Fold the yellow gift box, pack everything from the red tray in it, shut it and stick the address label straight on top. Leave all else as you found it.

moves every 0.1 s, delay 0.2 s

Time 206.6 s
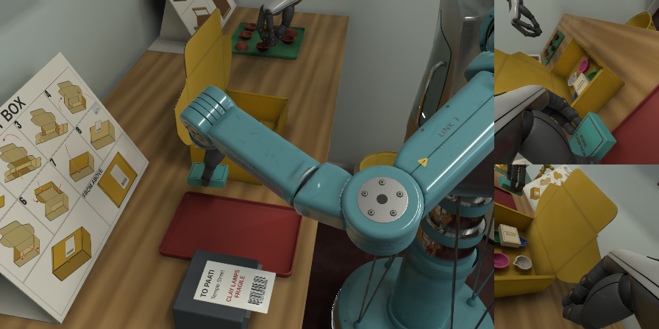C540 R519633530484598493410482460000t514539624i521548625m504549625e609592585 L489648429476597504483499402043t516484624i521425625m504425625e544608357

L514498551501502500500
L513499551
L513499551500501500500
L513499551500501500500
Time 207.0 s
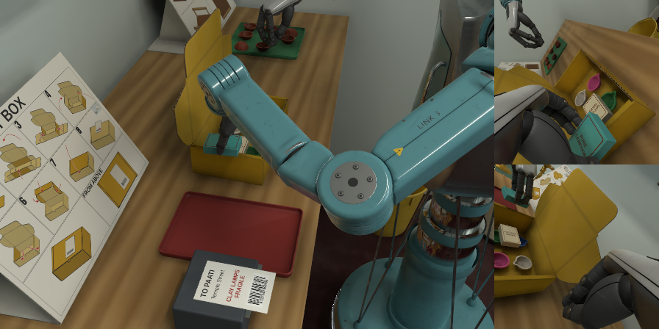C540 R519633530484598493410482460000t514539624i521549625m504549625e609592585 L494646450477597505480500402043t516484624i521425625m504425625e538611370

L513500551500502500500
L513504550e493501538
L513509548501501501500
L512517542t499491499
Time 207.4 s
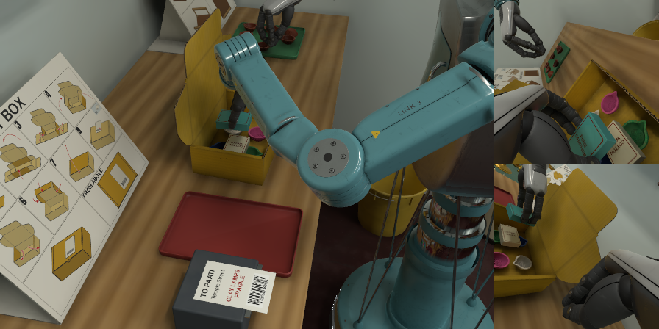C540 R519633530484598493410482460000t514539624i521549625m504549625e609592585 L500646472477597505478500402043t516484624i521425625m504425625e535612387

L510525534
L506533520500501500500
L502536508
L500529501
